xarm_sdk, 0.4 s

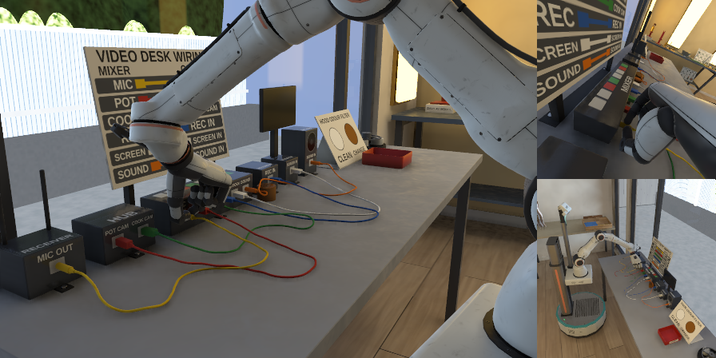R 763 11 34, 26 -5 -96, 14 -99 9, 0, tips 21 54 154, 26 78 158, 9 65 89, -15 62 79, -32 59 72. Base. Camera -17 614 372, 65 -72 -25, -74 -67 0
arm.set_servo_cartesian([762.5, 10.7, 34.2, 174.6, -14.4, 9.7])
arm.set_gripper_position(0)
arm.move_thumb(20.8, 54.0, 154.3)
arm.move_index(25.9, 78.2, 157.7)
arm.move_middle(9.3, 64.5, 88.9)
arm.move_ring(-14.8, 61.7, 78.9)
arm.move_little(-31.6, 59.5, 71.6)
base.move(0.0, 0.0, 0.0)

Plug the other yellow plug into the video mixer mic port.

arm.set_servo_cartesian([758.6, 11.1, 34.8, 174.5, -14.3, 10.1])
arm.set_gripper_position(4)
arm.move_thumb(26.9, 72.8, 143.6)
arm.move_index(30.4, 58.0, 144.7)
arm.move_middle(9.3, 64.5, 89.0)
arm.move_ring(-14.4, 61.3, 78.7)
arm.move_little(-30.9, 60.2, 71.8)
base.move(0.5, 0.1, 0.0)
